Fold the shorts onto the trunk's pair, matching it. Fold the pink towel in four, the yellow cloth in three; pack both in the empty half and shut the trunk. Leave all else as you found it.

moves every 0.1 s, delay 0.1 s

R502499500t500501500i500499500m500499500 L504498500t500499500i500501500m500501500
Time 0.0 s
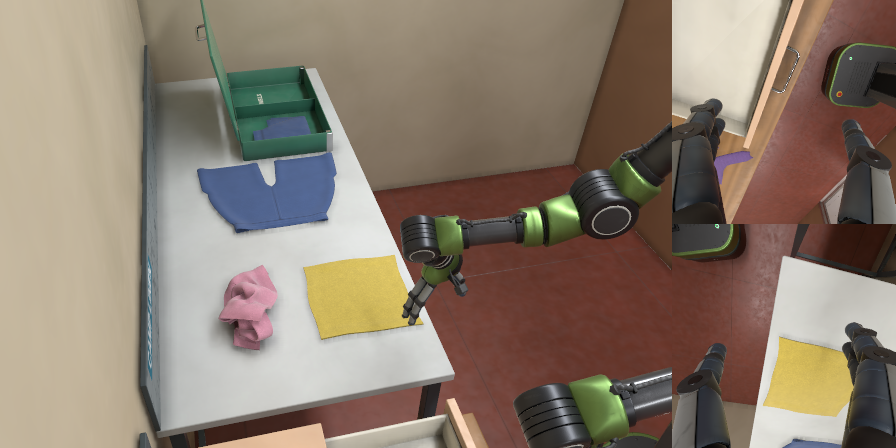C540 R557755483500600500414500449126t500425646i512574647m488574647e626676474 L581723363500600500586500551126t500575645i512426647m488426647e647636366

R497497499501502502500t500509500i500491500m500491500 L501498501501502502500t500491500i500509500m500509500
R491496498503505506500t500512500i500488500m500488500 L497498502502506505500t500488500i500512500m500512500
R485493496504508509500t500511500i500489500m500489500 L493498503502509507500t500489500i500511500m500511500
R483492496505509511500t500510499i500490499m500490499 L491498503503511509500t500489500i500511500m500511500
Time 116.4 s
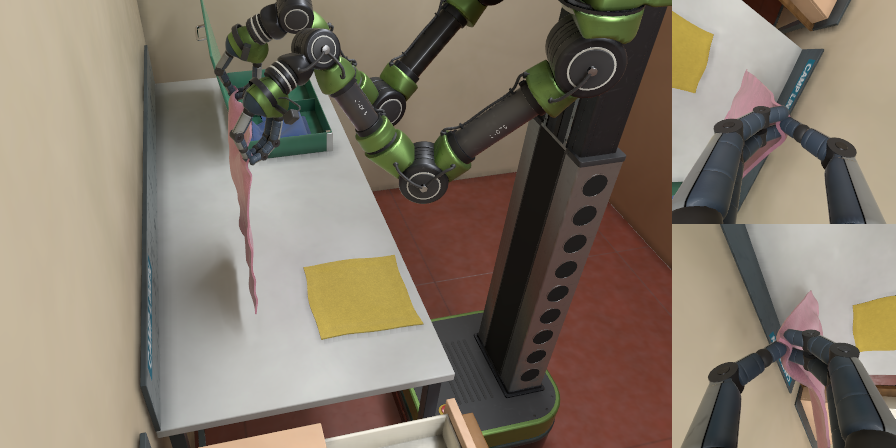C540 R444665559466594500594534499000t500495641i512508644m488509644e528685584 L459664495466591475427458446000t500503641i512496643m488493644e547686513

hold
hold
hold
hold
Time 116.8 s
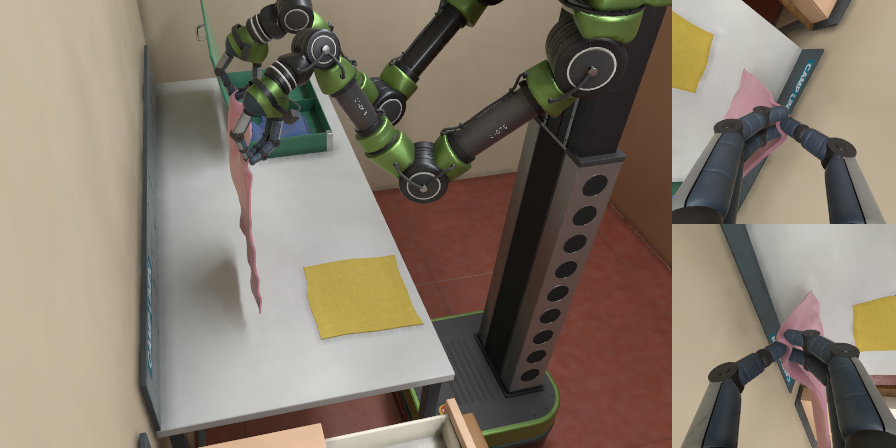C540 R444665559466594500594534499000t500495641i512508644m488509644e528685584 L459664495466591475427458446000t500503641i512496643m488493644e547686513

hold
hold
hold
hold
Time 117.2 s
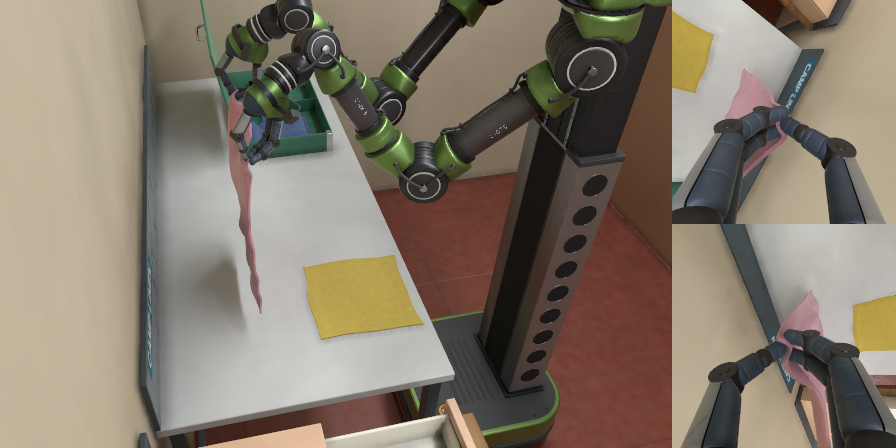C540 R444665559466594500594534499000t500495641i512508644m488509644e528685584 L459664495466591475427458446000t500503641i512496643m488493644e547686513

hold
hold
hold
hold
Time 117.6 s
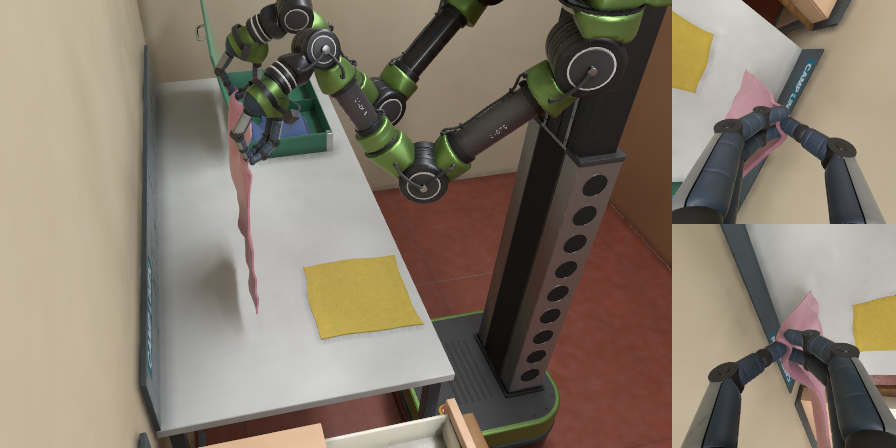C540 R444665559466594500594534499000t500495641i512508644m488509644e528685584 L459664495466591475427458446000t500503641i512496643m488493644e547686513

hold
B500499500
B500492500
B500480500
B500467501
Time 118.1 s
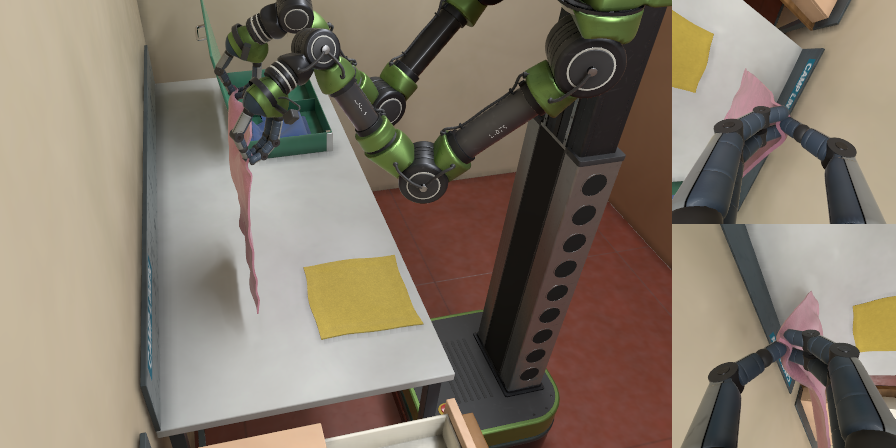C540 R444665560466594500594534499000t500495641i512508644m488509644e528685585 L459664495466591476427458446000t500503641i512496643m488493644e547686514

L500498507499500500500 B500456501
B500446500
B500440500
L501499502 B500437501
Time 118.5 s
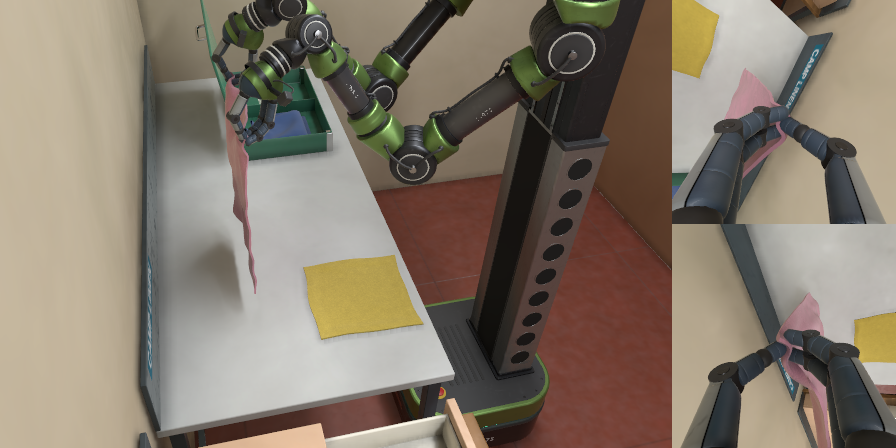C540 R439665579466594500594534499000t500495641i512508644m488509644e524685602 L454664515466591475427458446000t500503641i512496643m488493644e543686530

B500438501
B500440501
B500446500
B500454500
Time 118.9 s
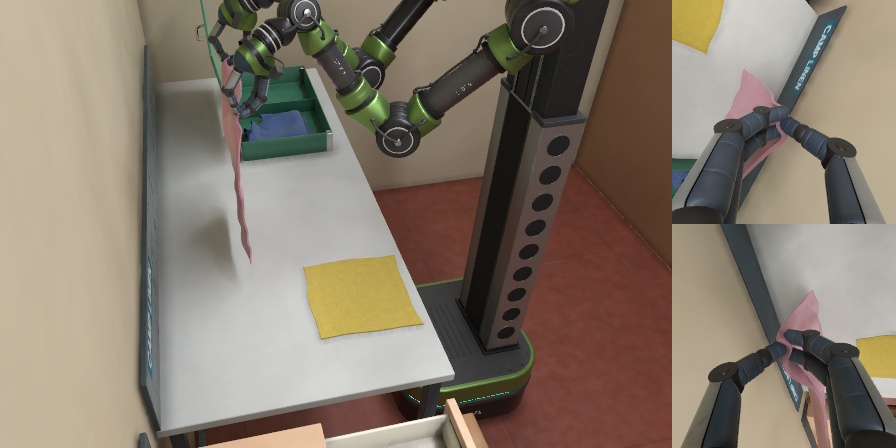C540 R433665604466594499594534499000t500495641i512508644m488509644e518685626 L449664539466591475427458446000t500503641i512496643m488493644e538686555

B500464500
B500476500
B500489500
hold
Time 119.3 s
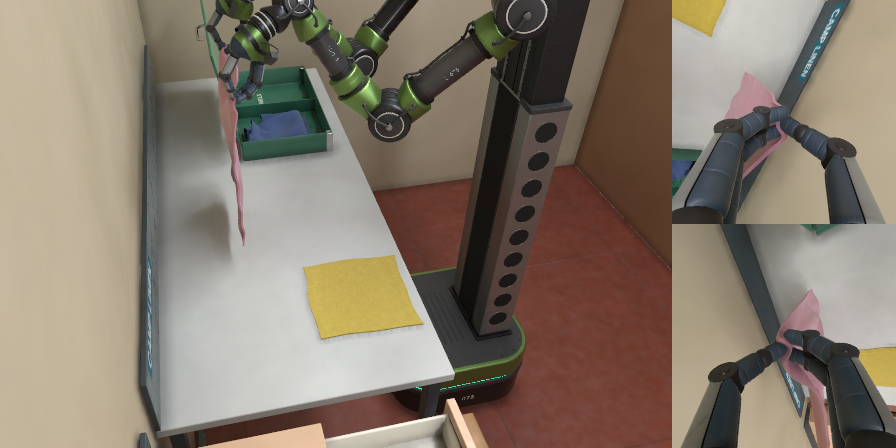C540 R430665618466594499594534499000t500495641i512508644m488509644e515685641 L445664553466591474427458446000t500503641i512496643m488493644e534686570

hold
hold
hold
hold
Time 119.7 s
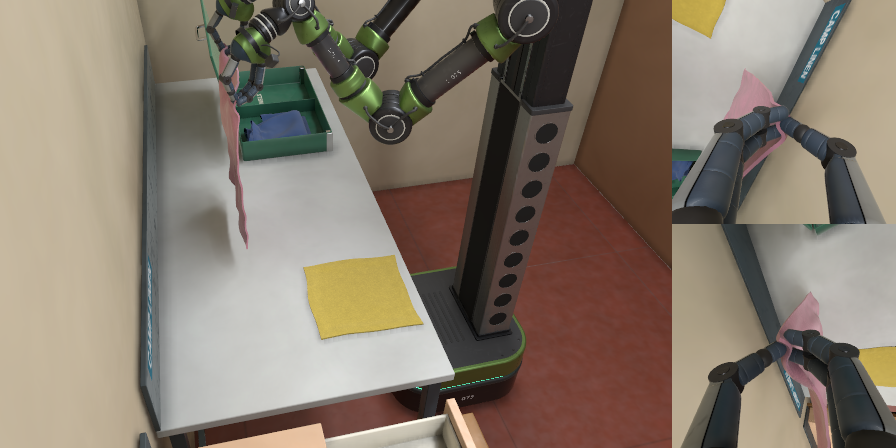C540 R431665615466594500594534500000t500495641i512508644m488509644e515685641 L446664550466591475427458446000t500503641i512496643m488493644e534686570

hold
hold
hold
hold
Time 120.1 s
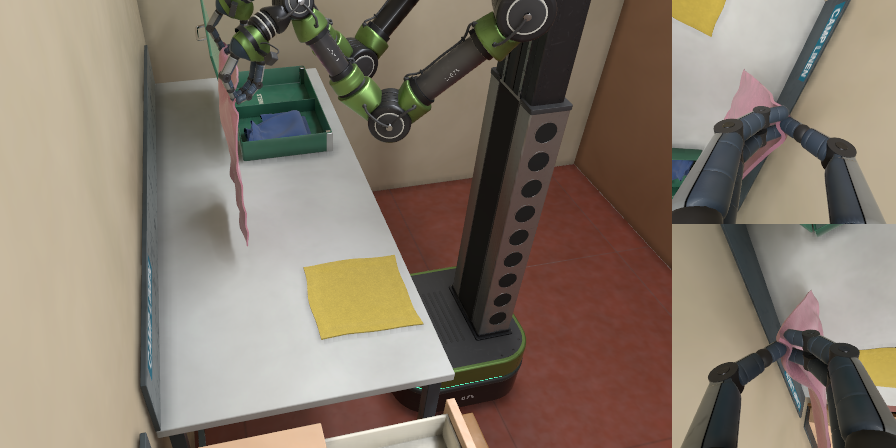C540 R430665617466594500594534499000t500495641i512508644m488509644e515685642 L446664552466591475427458446000t500503641i512496643m488493644e534686571

hold
hold
hold
hold
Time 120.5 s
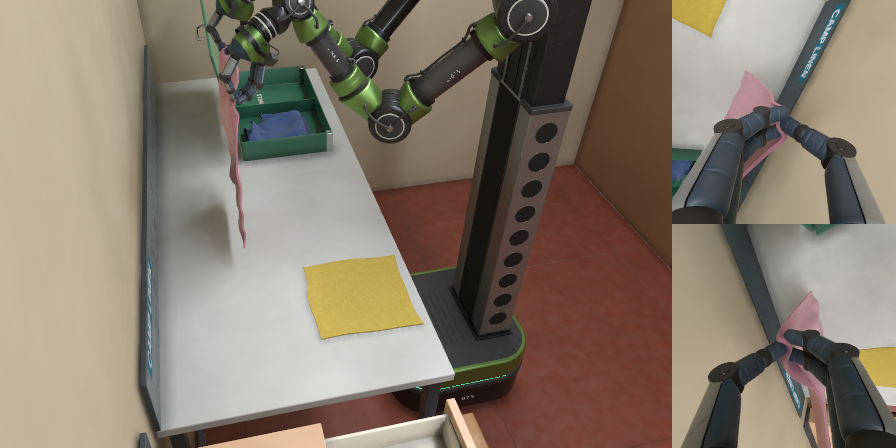C540 R430665616466594500594534499000t500495641i512508644m488509644e515685642 L446664552466591475427458446000t500503641i512496643m488493644e534686570

hold
hold
hold
hold
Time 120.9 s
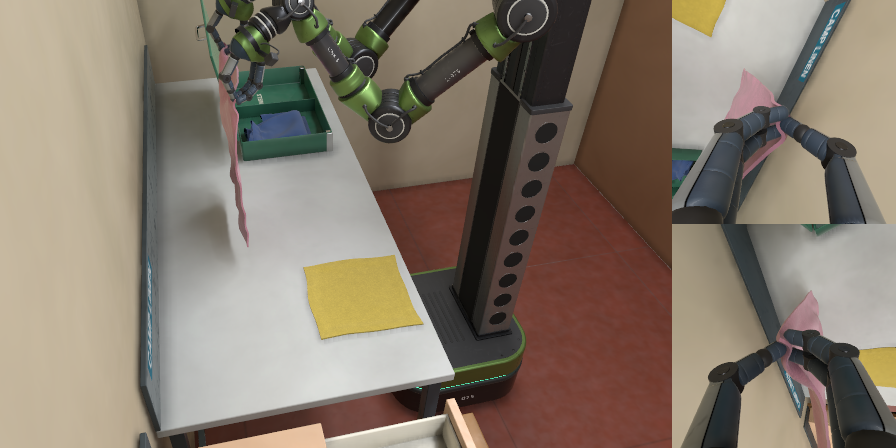C540 R430665617466594500594534499000t500495641i512508644m488509644e515685642 L446664552466591475427458446000t500503641i512496643m488493644e534686570

hold
hold
hold
hold
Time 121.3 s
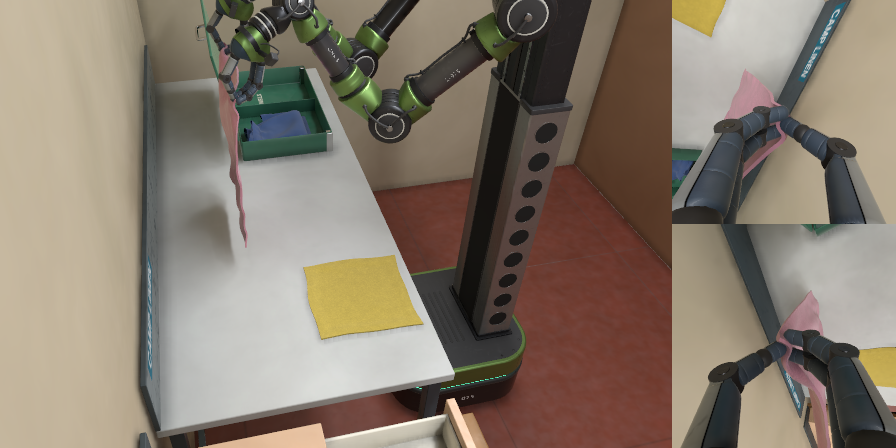C540 R430665617466594500594534499000t500495641i512508644m488509644e515685642 L446664552466591475427458446000t500503641i512496643m488493644e534686570

hold
hold
hold
hold
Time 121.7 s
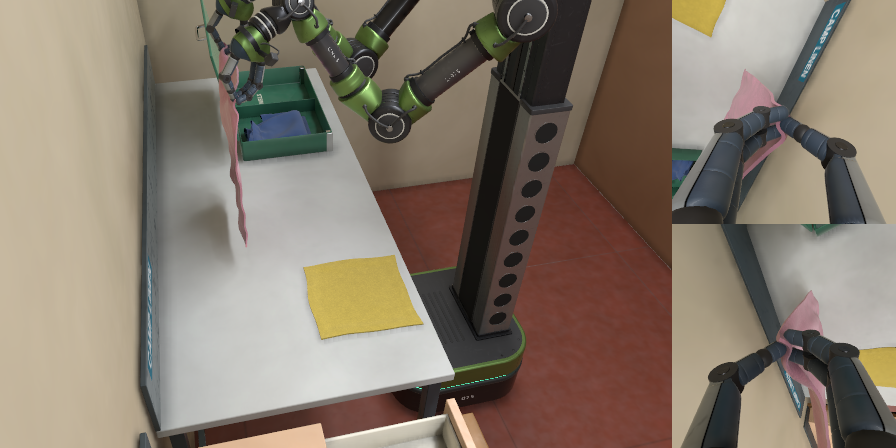C540 R430665617466594500594534499000t500495641i512508644m488509644e515685642 L446664552466591475427458446000t500503641i512496643m488493644e534686570

R501504501499500500500 L501504500502501500500
R502509501497501501500 L501510501504502501500
R502514501496501501500 L502515501506503501500
R502515501496501501500 L502516501506504501500
R501515501496501501500 L502517500507504501500
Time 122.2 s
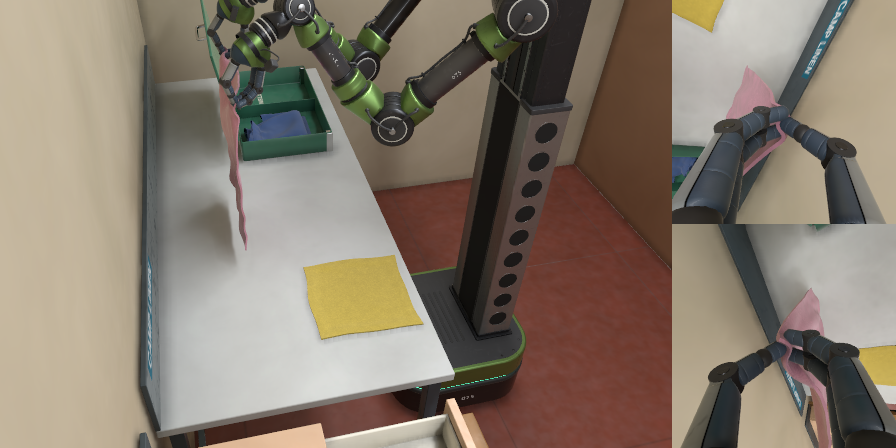C540 R430668617465594497594535498000t500495641i512508644m488509644e516687643 L446668552465591480426460446000t500503641i512496643m488493644e535688569

R501516502495501501500 L501517500507504501500
R501517502495501501500 L501518500507504500500
R503518502496501501500 L502518500506503500500
R505518501 L505518501504502500500
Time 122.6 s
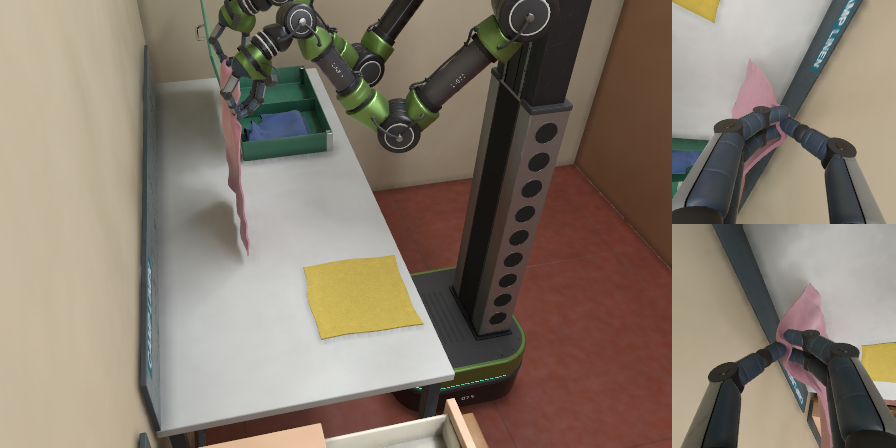C540 R430673617465593493593535495000t500495641i512508644m488509644e520691646 L446673552464592488424463446000t500503641i512496643m488493644e539691567

R509518502 L509518502
R514517503 L514518503
R518518504500500499500 L518518504500500499500
R520518505 L520519505
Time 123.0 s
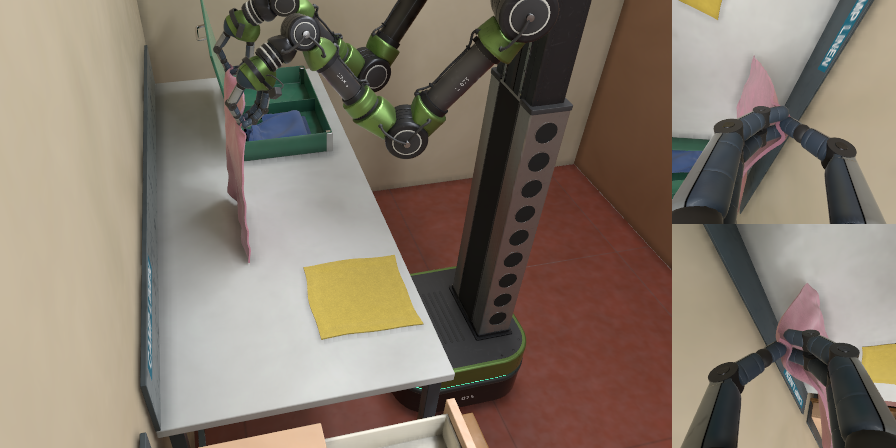C540 R432680617464593492593535494000t500495641i512508644m488509644e524695648 L448680553464593491423465446000t500503641i512496643m488493644e543694566

R520519505 L521519505
R521520505500500499500 L521520505501500499500
R522521505 L522520505501500498500
R523521506500500498500 L523521506
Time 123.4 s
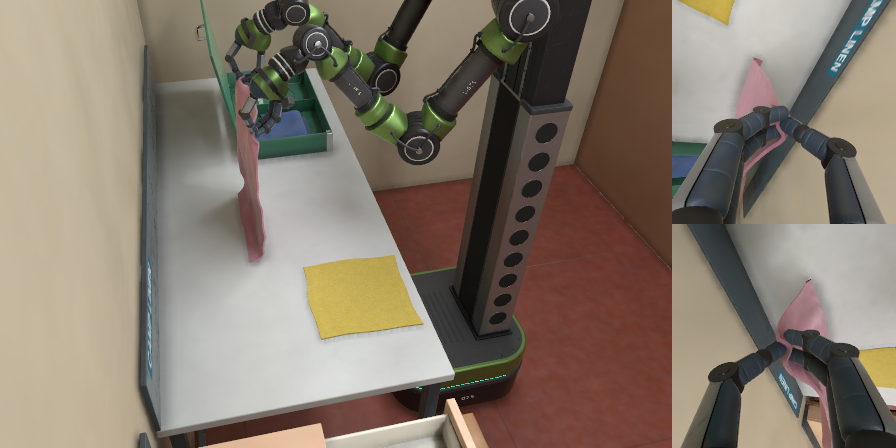C540 R440687619465593492594534494000t500495641i512508644m488509644e531699651 L455687554465593492423466446000t500503641i512496643m488493644e551699566

R524522506 L524522506500500498500
R525522506501500498500 L525522507
R526523506 L525523507500500499500
R525523506501500498500 L525523506501500499500
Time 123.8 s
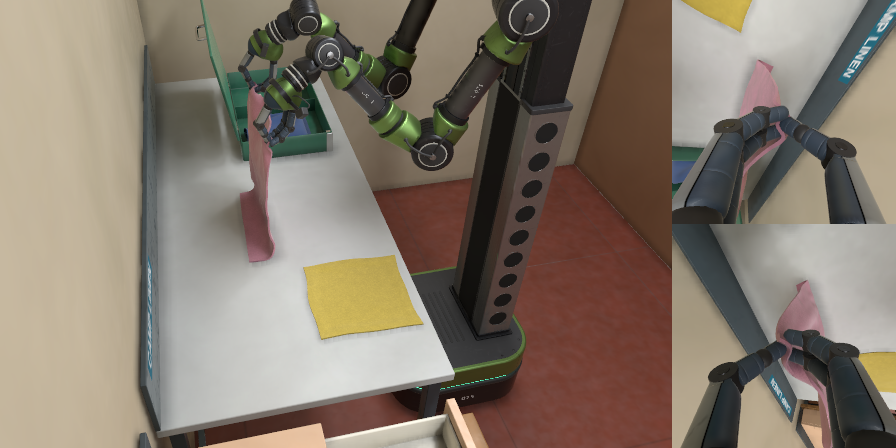C540 R446694621467594492594533494000t500495641i512508644m488509644e540704655 L462694556467594492422468446000t500503641i512496643m488493644e560703567

R525523507 L525523506501500498500
R525523507500500498500 L525523506
R525523506500500498500 L525524506500500498500
R525524506 L526524506500500498500
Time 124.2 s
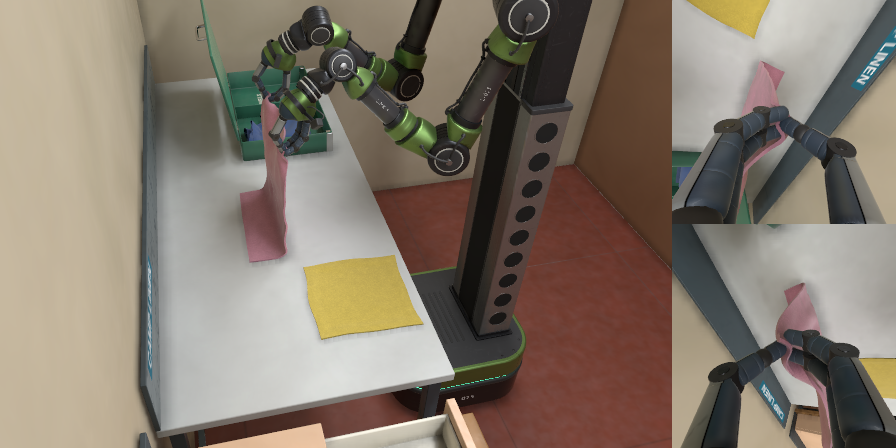C540 R456703623469595492595531494000t500495641i512508644m488509644e549708659 L471703558468595493422470446000t500503641i512496643m488493644e570707567

R525524506500500498500 L526524506500500498500
R526524506501500498500 L525524507501500498500
R525524506501500498500 L525524506501500498500
R524523506 L524524506501500498500
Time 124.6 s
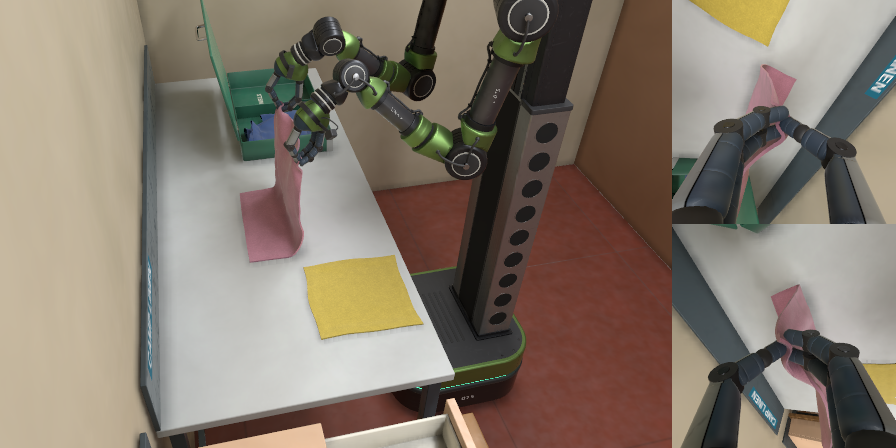C540 R463710625471595493596529495000t500495641i512508644m488509644e559710664 L479710560470595493421471446000t500503641i512496643m488493644e581710566

R523523506500500498500 L523524505500500498500
R522523506 L521523505500500498500
R520523505500500498500 L520522505500500498500
R519523505501500498500 L519522505501500498500
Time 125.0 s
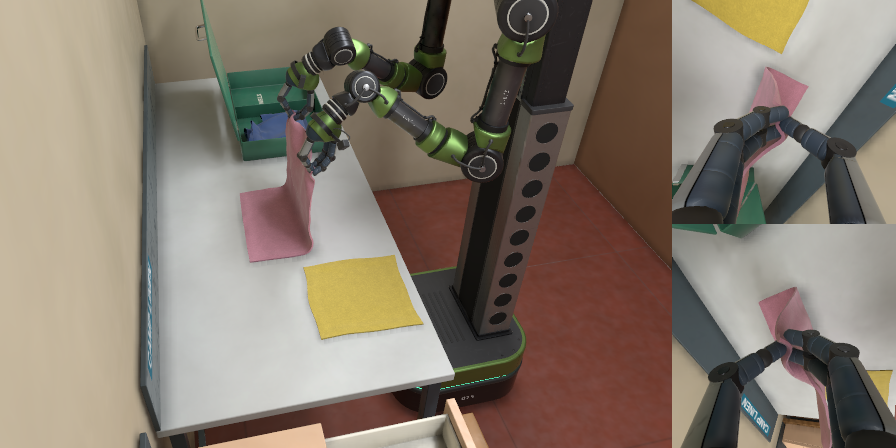C540 R471718627472596493596527495000t500495641i512508644m488509644e568711669 L486719562473596493420473446000t500503641i512496643m488493644e591711565

R518522504 L518521505501500498500
R517521504500501498500 L517521504
R516520504500500498500 L516520504500500498500
R515519504500500498500 L515520504
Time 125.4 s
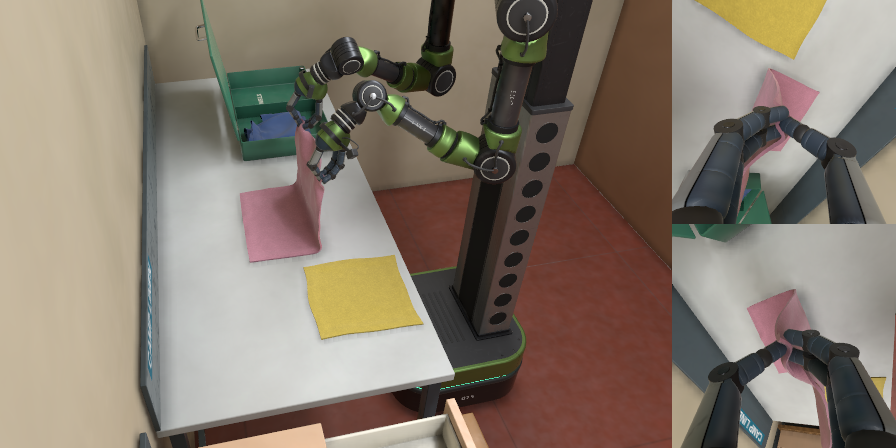C540 R477727628475597494597525495000t500495641i512508644m488509644e575712673 L493727563475597494420476446000t500503641i512496643m488493644e598712564

R514519504 L514519504501500498500
R513519503501500498500 L513519503
R512518503 L513518503501500498500
R512517503 L512517503
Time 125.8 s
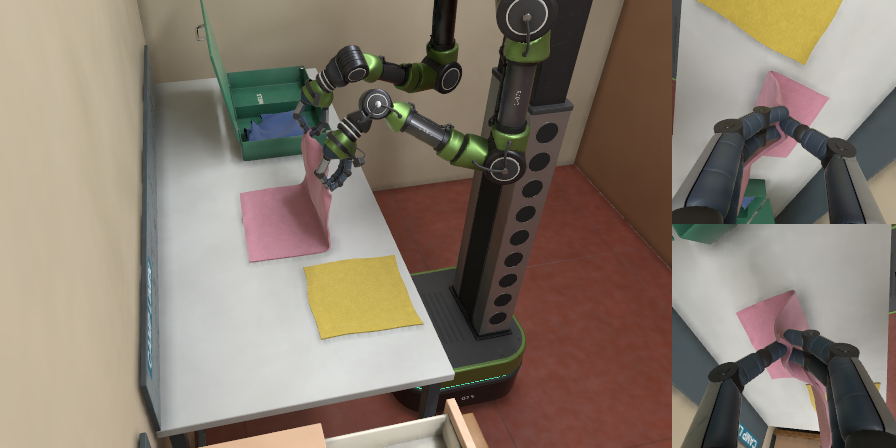C540 R482734629477597494597523495000t500495641i512508644m488509644e580711677 L497734565477597494419478445000t500503641i512496643m488493644e604711563

R511515503500500499500 L510515503
R508510502 L507510502
R504505501 L504505501
L502501500
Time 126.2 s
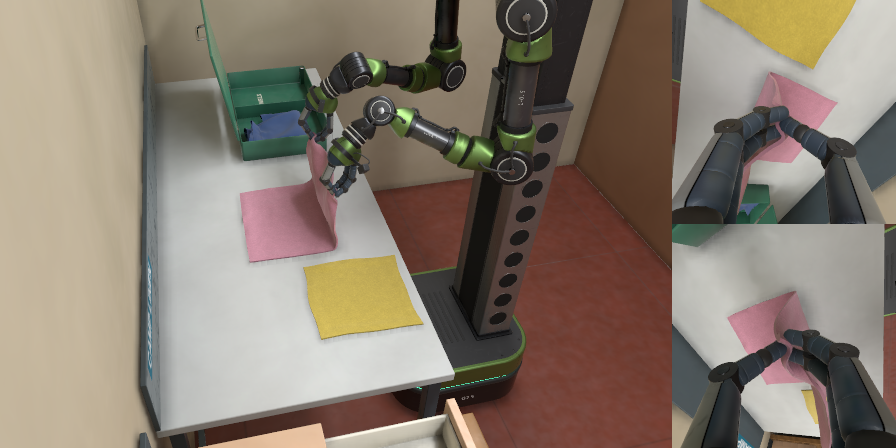C540 R485739630478597495598522495000t500495641i512508644m488509644e583711679 L500738565478597495419479445000t500503641i512496643m488493644e608711562

hold
hold
hold
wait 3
R498502499500500499500 L497501499500500499500
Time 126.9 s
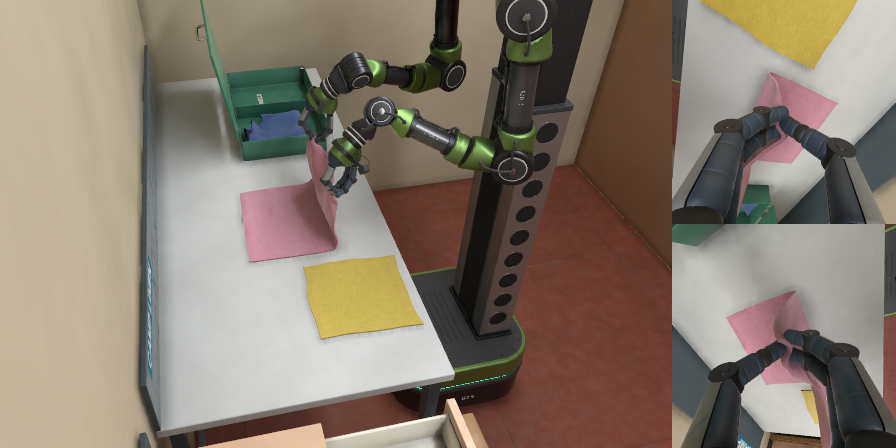C540 R485739630478597495598522495000t500495641i512508644m488509644e583711679 L500739565478597495419479445000t500503641i512496643m488493644e609711562

R495504499 L493503498500500498500
R492507498501499498500 L489505497501500497500
R490508498501499498500 L487506497501500497500
R489509498501498497500 L486507497501500497500
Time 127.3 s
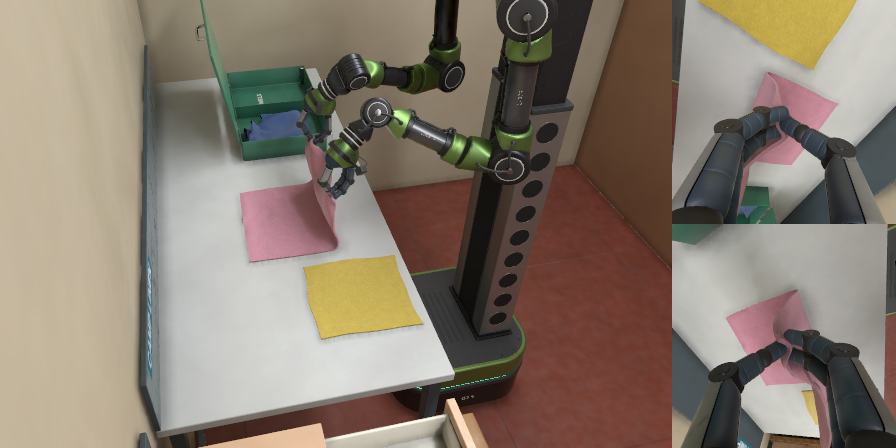C540 R484740630479598495598521495000t500495641i512508644m488509644e582711678 L499740565479598495419480445000t500503641i512496643m488493644e606711563

R487509497501499497500 L484507497501500497500
R486511497501498497500 L483508496501500497500
R485511496501499497500 L482508496501500497500
R483512496501499496500 L480510495501500497500
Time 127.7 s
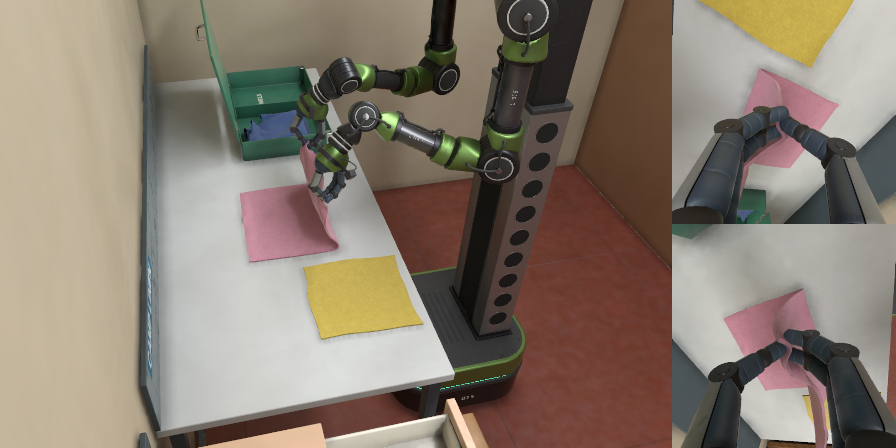C540 R480743629483598496598517497000t500495641i512508644m488509644e577711675 L494742564483598496418484445000t500503641i512496643m488493644e599712564

R482512496501500496500 L478510494501500496500
R480513496501500496500 L477511494501500496500
R478514495501500496500 L476512493501500496500
R476514495501500496500 L475513493501500496500
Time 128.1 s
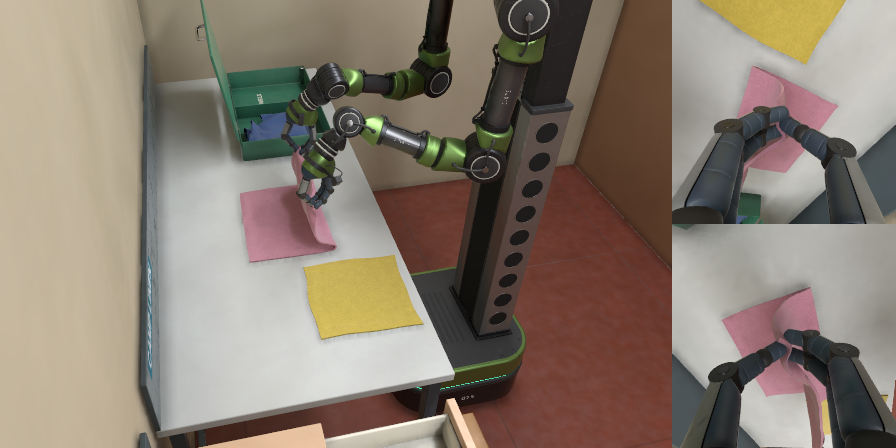C540 R473748627488599497599512499000t500495641i512508644m488509644e571712671 L486746562488599497417489445000t500503641i512497643m488493644e591711565

R476515494501500495500 L474513493501500496500
R476516494501500495500 L473514493501500496500
R476517494501500496500 L473515493501500495500
R476518494501500496500 L473517493501500495500
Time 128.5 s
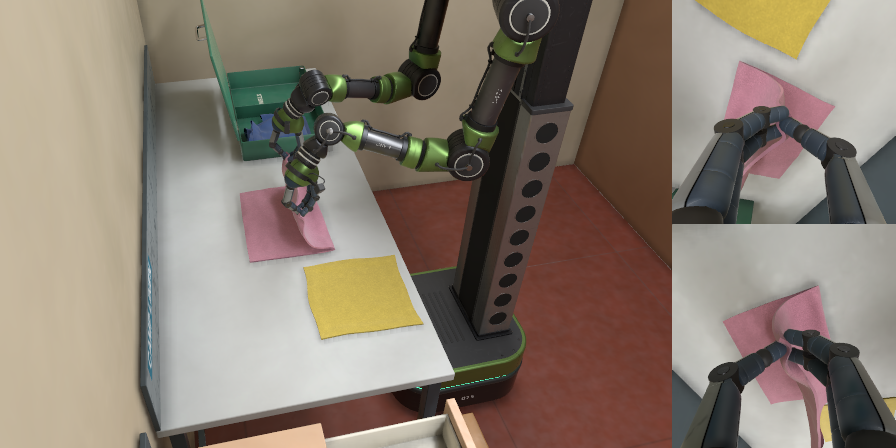C540 R464754626494600498600506499000t500495641i512508644m488509644e561711666 L477751560493600498417494445000t500503641i512497643m488493644e580710565

R476519494501500496500 L473519493501500495500
R476519495501500496500m500480490 L474520493501500496500
R477520495501500496500 L474521493501500496500
R478520495501500496500 L476521493501500496500
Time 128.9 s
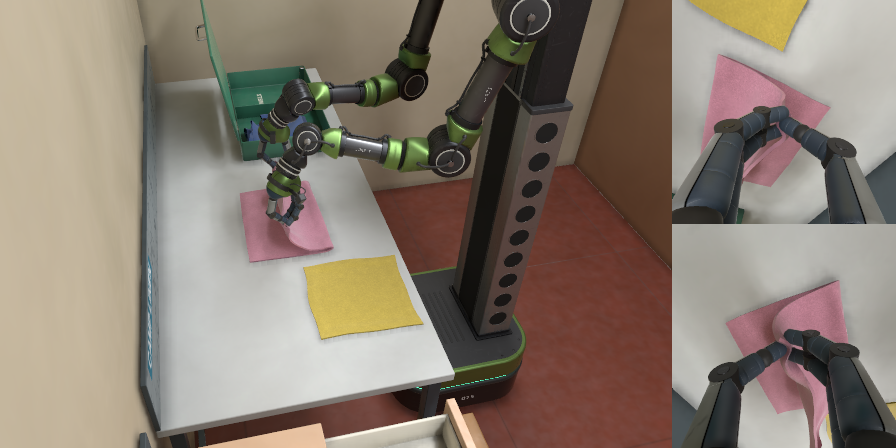C540 R456760624499600500600501499000t500495641i512508644m488509644e552709662 L467758557500600500417500445000t500503641i512497643m488493644e569707565

R480520495501500496500 L477521494501500496500
R482519496501500496500 L479521495501500497500
R484518496501500497500 L481520496501500497500
R485517497501500497500 L484519496501500498500
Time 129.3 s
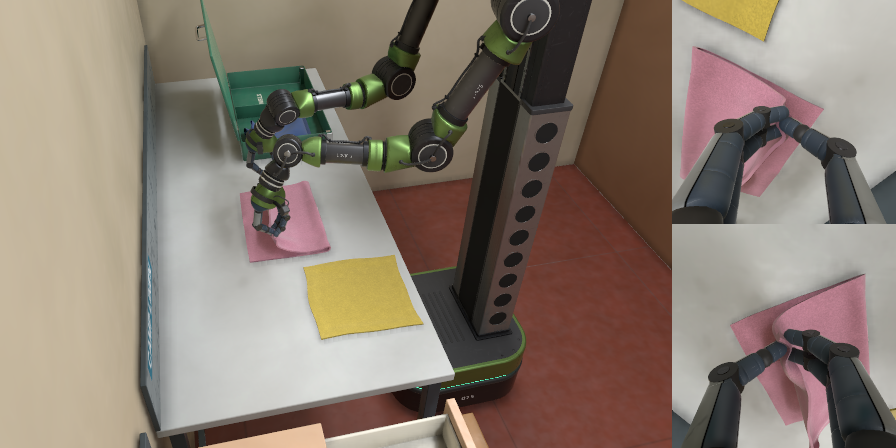C540 R449767622505600501600495499000t500495641i512508644m488509644e542705658 L459765555505600501417505445000t500503641i512497643m488493644e557702564

R487516497 L485518496501500498500
R488515497500500498500 L487518496501500498500
R489515497500500498500 L488517496500500498500
R490514498501500498500 L490516497500500498500
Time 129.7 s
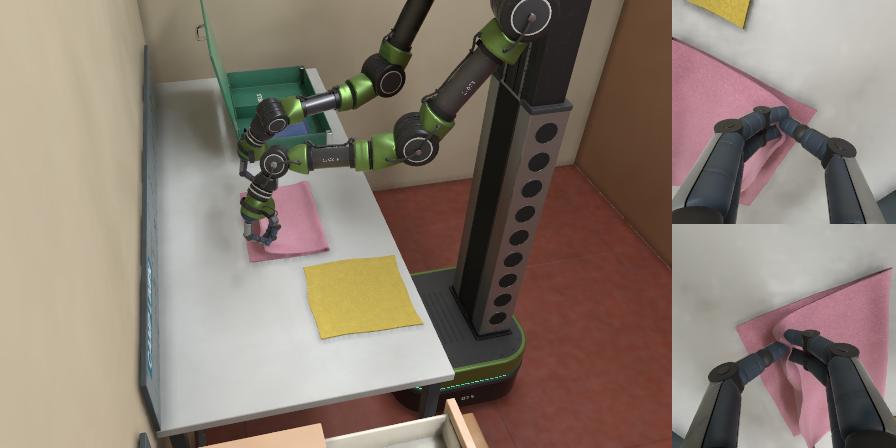C540 R444773621508600502600492499000t500495641i512508644m488509644e535702655 L454772554508600502417508445000t500503641i512497643m488493644e548697564

R491513498501500498500 L491515497500500498500
R493512498501500498500 L492514497
R495510499 L494512498501500499500
R497506499500500499500 L497508499i500517491
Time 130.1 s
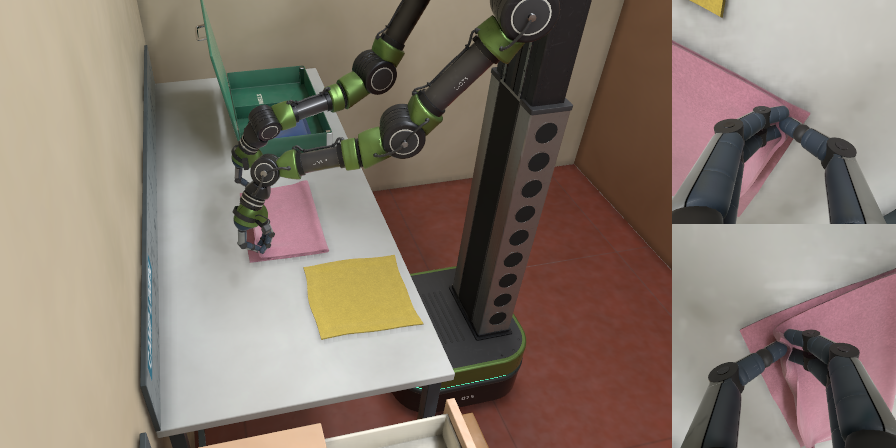C540 R440779620511599503599489499000t500495641i512508644m488509644e528698652 L450778553511599502417510445000t500503641i512497643m488493644e540692563

hold
L501500500
hold
hold
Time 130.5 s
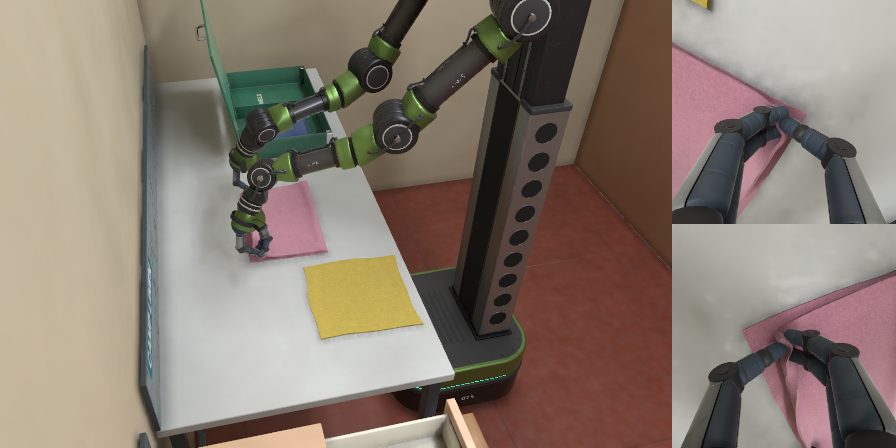C540 R439780620512599503599488499000t500495641i512508644m488509644e526697651 L448781553512599503417511445000t500503641i512497643m488493644e537689563

hold
R501499501499500503500t500519489i500483491m500483491 L500498499499500502500t500481488i500515492m500518491
R500498501499500505500t500507497i500493497m500492497 L499497498498500505500t500492496i500505498m500508497
R500498501498500507500t500493503i500504501m500504501 L499497498498500507500t500508502i500491502m500495501
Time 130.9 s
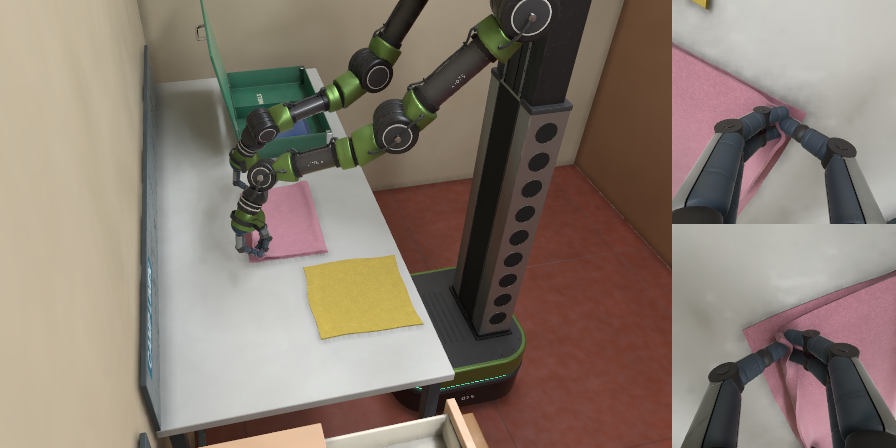C540 R439780620511599503599489499000t500495641i512508644m488509644e526697652 L448780553511599503417511445000t500503641i512497643m488493644e537689563

R499497501498500508500t500487504i500509502m500509502 L499497498498500508500t500512504i500489503m500492502
R499497501498500508500t500484505i500511502m500511502 L498497498498500508500t500518504i500483503m500487502
R498497500498500508500m500508501 L498498498498500508500t500512503i500489502m500492501
R497498500498500508500t500493501i500506501m500506501 L497498498498500508500t500509501i500491501m500492501
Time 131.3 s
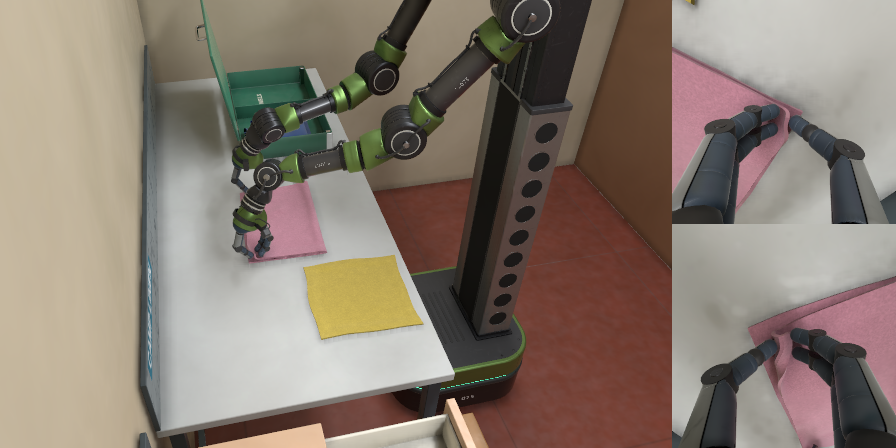C540 R438780620502600500600498499018t500482645i512517646m488517646e531700653 L447779552501600500417501445016t500517645i512484646m488484646e542693563

R496498500498500508500t500498500m500503500 L497498498498500508500t500503500i500496500m500496500
R494498500498500508500m500501500 L496498498498500507500i500498500
R493498500498500507500 L496498498498500507500
R490499500499500506500 L495498498499500506500
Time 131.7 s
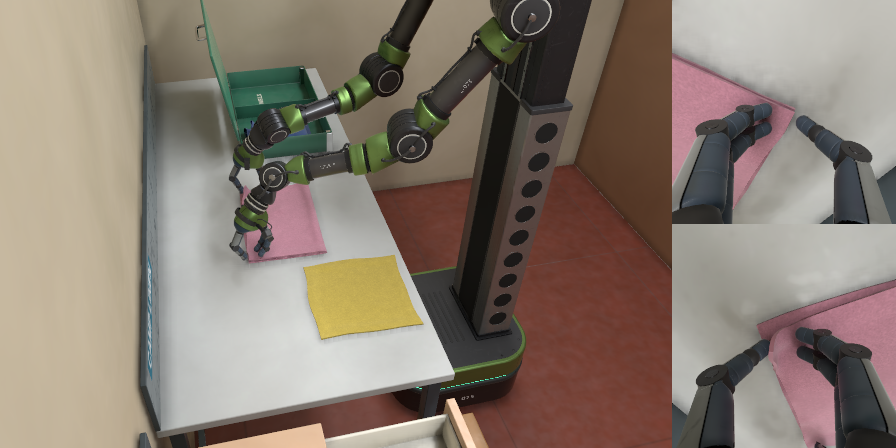C540 R436779620493600498600507499026t500478646i512521647m488521647e534702655 L445779551493600498417493445026t500522646i512479647m488479647e545696563

R488499500499500506500 L494499497499500506500
R486499500499500506500 L493499497499500506500
R486498500498500506500 L493499497498500506500
R487499500498500506500 L493499498498500506500
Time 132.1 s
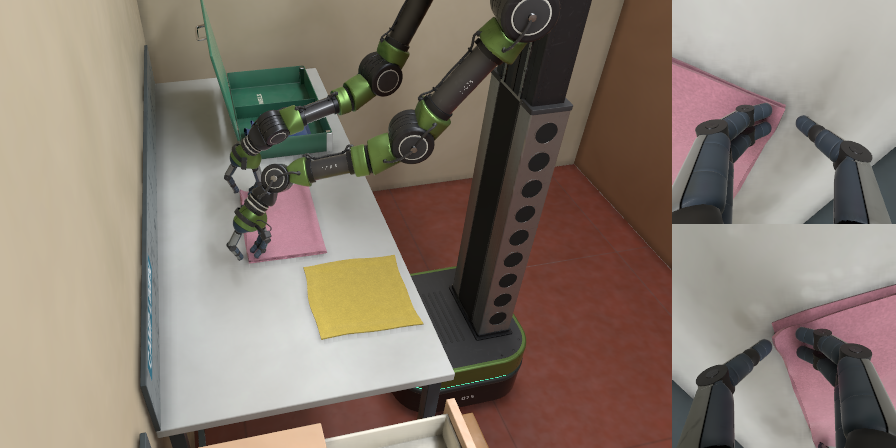C540 R432779620487599497599513499026t500478646i512521647m488521647e534701655 L443779550487599497417487445026t500522646i512479647m488479647e546696563

R488499500498500506500 L495499498498500506500
R491499500499500506500 L497499499499500506500
R494498500499500506500t500499500i500501500m500501500 L498498499499500506500t500502500i500499500m500499500
R497494500 L500494499
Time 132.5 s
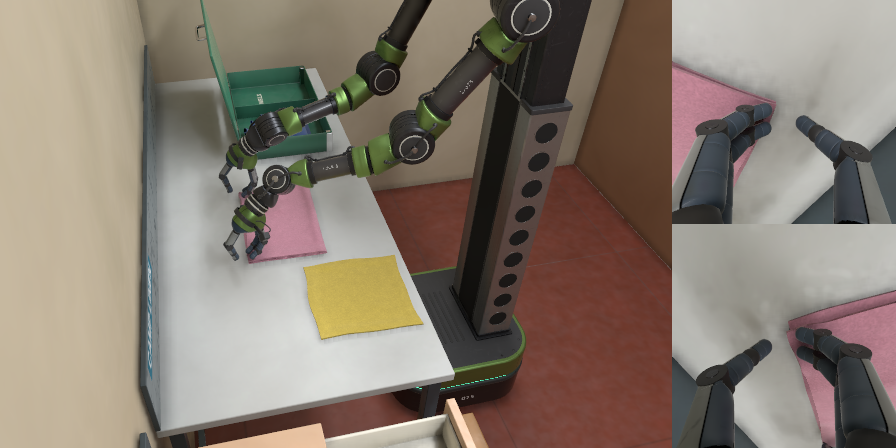C540 R427779620479598495598521499026t500478646i512521647m488521647e532701655 L440779549479598495419480445026t500522646i512479647m488479647e547696563

R499489500t500497500i500502500m500503500 L500489499t500503500i500498500m500497500
R500481500i500502500m500502500 L501481500m500498500
R501475501t500497500i500503500m500503500 L501475500t500502500i500497500m500497500
R501468501 L501468500
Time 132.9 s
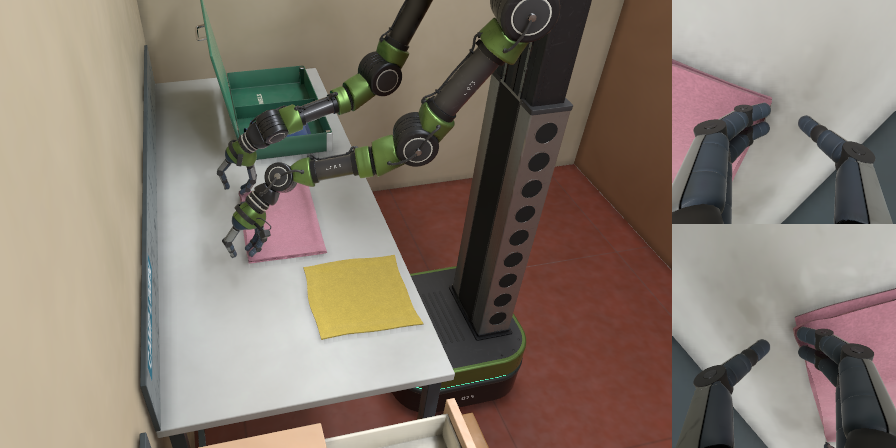C540 R426775620477597495597523499031t500475646i512523647m488523647e533701655 L440775549476597495419477445031t500525646i512477647m488477647e549698563

R501466500 L501466500
R501474500 L501474500
hold
hold
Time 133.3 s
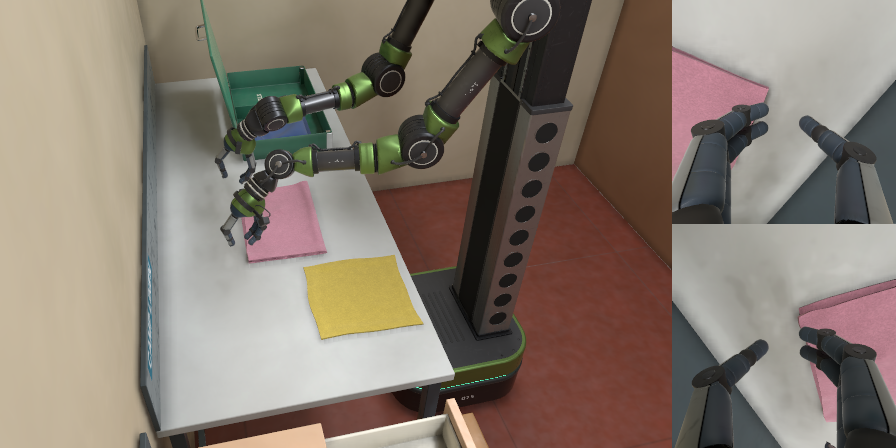C540 R426765620476597494597523499034t500474646i512525647m488525647e536703656 L440765549476597495419477445034t500526646i512475647m488475647e552700563

hold
hold
hold
B500503500
